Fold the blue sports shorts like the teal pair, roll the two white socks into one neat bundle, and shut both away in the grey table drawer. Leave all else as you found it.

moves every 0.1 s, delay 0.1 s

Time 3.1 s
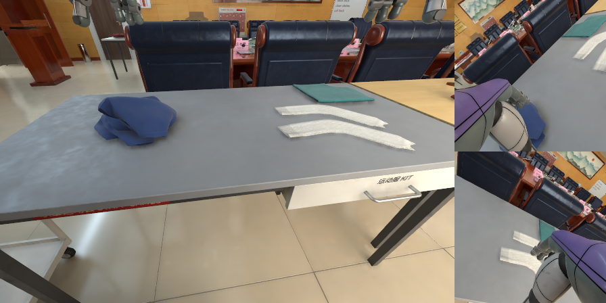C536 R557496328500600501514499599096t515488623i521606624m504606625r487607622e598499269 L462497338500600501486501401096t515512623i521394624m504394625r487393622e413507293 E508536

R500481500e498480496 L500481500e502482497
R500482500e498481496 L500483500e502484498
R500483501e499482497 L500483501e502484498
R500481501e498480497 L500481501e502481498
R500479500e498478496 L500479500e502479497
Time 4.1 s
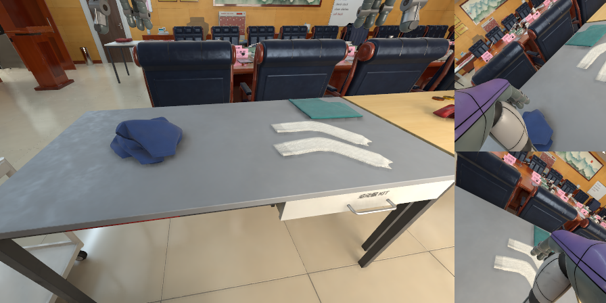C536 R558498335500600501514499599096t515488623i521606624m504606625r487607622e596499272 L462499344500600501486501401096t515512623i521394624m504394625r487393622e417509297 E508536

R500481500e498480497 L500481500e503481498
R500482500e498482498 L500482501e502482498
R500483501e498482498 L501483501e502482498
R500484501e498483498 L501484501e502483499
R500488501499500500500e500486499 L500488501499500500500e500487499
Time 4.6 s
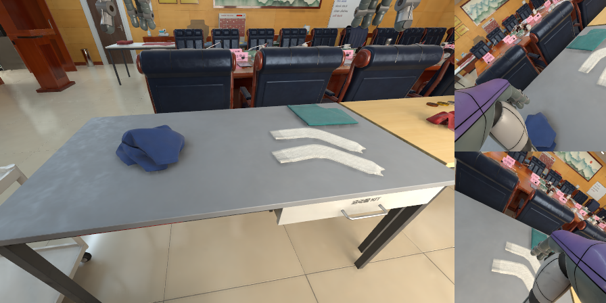C536 R559498338500600501514499599096t515488623i521606624m504606625r487607622e595499273 L463499347500600501486501401096t515512623i521394624m504394625r487393622e418509299 E508536

R500493501e501490499 L500492501e499491499
hold
hold
hold
hold
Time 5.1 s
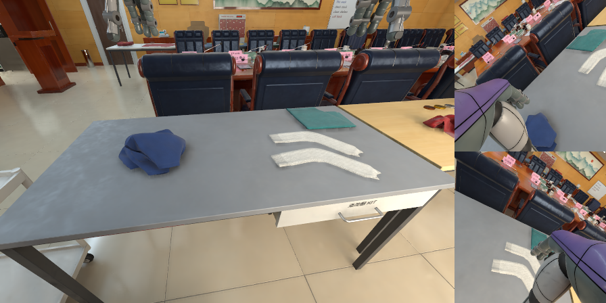C536 R559501339500600500514500599096t515488623i521606624m504606625r487607622e596500273 L463502348500600500486500401096t515512623i521394624m504394625r487393622e418510299 E508536

hold
R500499500
L500500500 B503503502
B509508506
B516513511
B523519515
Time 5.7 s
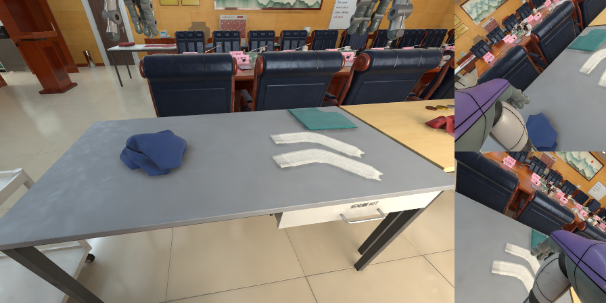C536 R559501339500600500514500599096t515488623i521606624m504606625r487607622e594500276 L463501348500600500486500401096t515512623i521394624m504394625r487393622e416510301 E508536

B528524519
B533528522
B537531525
L499500501 B540534527
B542536529
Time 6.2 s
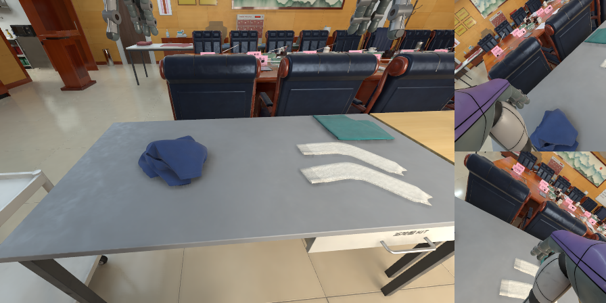C536 R559501339500600500514500599096t515488623i521606624m504606625r487607622e593500277 L463502348500600500486500401096t515512623i521394624m504394625r487393622e415510301 E508536

B542536529
B543537529
B542537529
B540535528
B537532525
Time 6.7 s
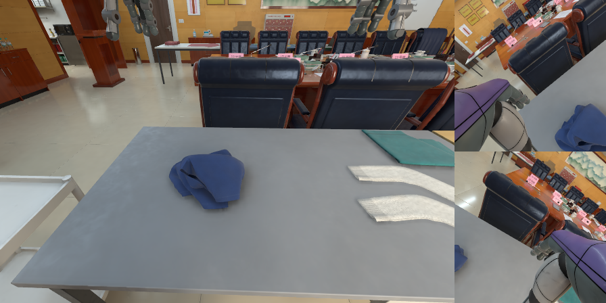C536 R559501339500600500514500599096t515488623i521606624m504606625r487607622e593500276 L463502348500600500486500401096t515512623i521394624m504394625r487393622e416510300 E508536

B534529523
B530525521
B524520517
B518515512
B513511508
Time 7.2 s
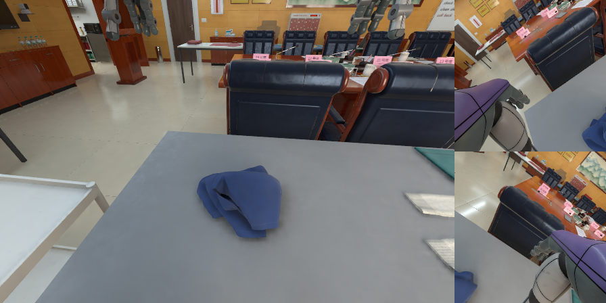C536 R559501339500600500514500599096t515488623i521606624m504606625r487607622e595500274 L463502348500600500486500401096t515512623i521394624m504394625r487393622e417510299 E508536

hold
hold
hold
hold
hold
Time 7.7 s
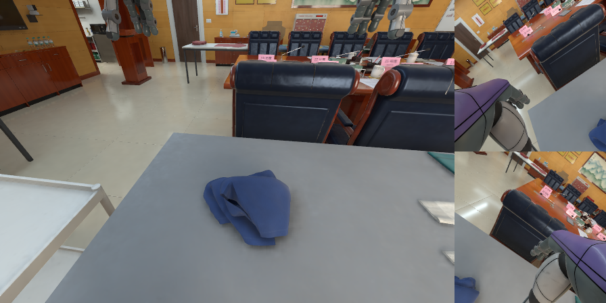C536 R559501339500600500514500599096t515488623i521606624m504606625r487607622e595500274 L463501348500600500486500401096t515512623i521394624m504394625r487393622e418510300 E508536

hold
E493510
E481530
E469549
E468550
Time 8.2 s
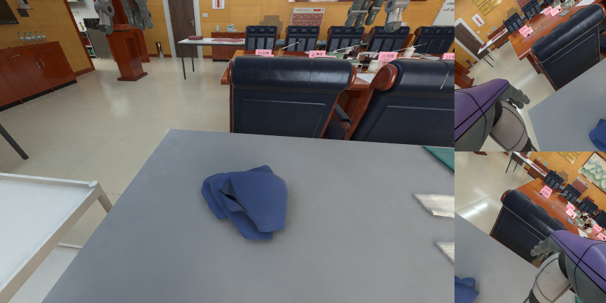C540 R554499342500600500510500599096t515488623i521606624m504606625r487607622e594499278 L458500347500600500490500400096t515512623i521394624m504394625r487393622e415509296 E505540

E478534
hold
hold
hold
hold
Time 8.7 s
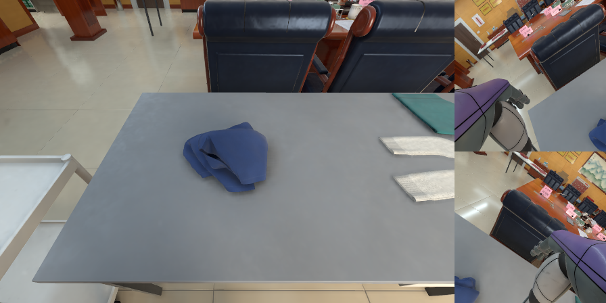C548 R543497348500600500501500600096t515488623i521606624m504606625r487607622e589497288 L447498344500600500500500400096t515512623i521394624m504394625r487393622e410507289 E500549

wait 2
L505506503500503500500t500497501i500503501m500504500r500504500e498501499
L510514506500506500500t500491501i500509501m500509500r500510500e495502497
L515523510500510500500t500488501i500511501m500512500r500512500e493504496
L520529513500514500500t500489500i500512500m500512500r500512500e495510499
L521533514500515500500t500489500i500511500m500512500r500512500
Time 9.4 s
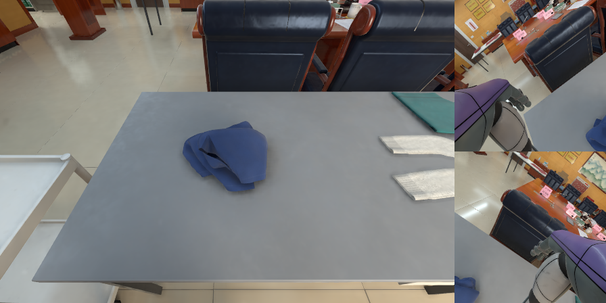C548 R543497348500600500501500600096t515488623i521606624m504606625r487607622e589497288 L453505347500600500488500401082t515502624i521405626m504404625r488404622e408509289 E500549

L521533513500515499500t500489500i500511500m500512500r500511500
L522535513500515499500t500488500i500505500m500503500r500505500
L520534513500515500500t500499500i500501500m500501500
L520535512500515500500t500496500i500503500m500502500r500502500
L519535511500515499500t501482498i500512499m500508499r500502500
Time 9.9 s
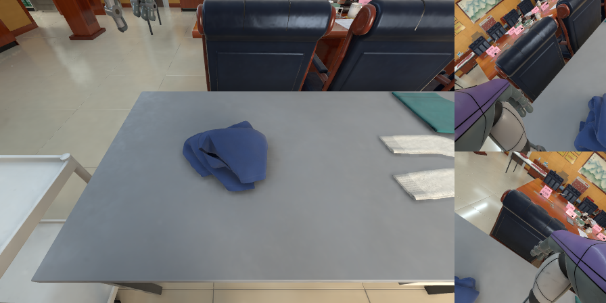C548 R543497348500600500501500600096t515488623i521606624m504606625r487607622e589497288 L464524355500600500460500408059t515489624i521416626m504414625r488415622e410520292 E500549

L518534511500515500500t500499500i500501500m500502500
L518536511500515500500i500498500
L519536510501515500500
L517535509501515499500
L517536508500515499500
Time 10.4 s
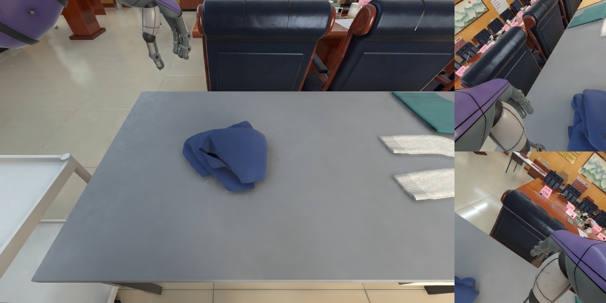C548 R543497348500600500501500600096t515488623i521606624m504606625r487607622e589496288 L474543360500600500436500423055t515488624i521418625m504417625r488417622e414531295 E500549

L517537508500514500500
L517537508500511500500
L516539507500509500500
L516539507500507500500
L515540507500507500500
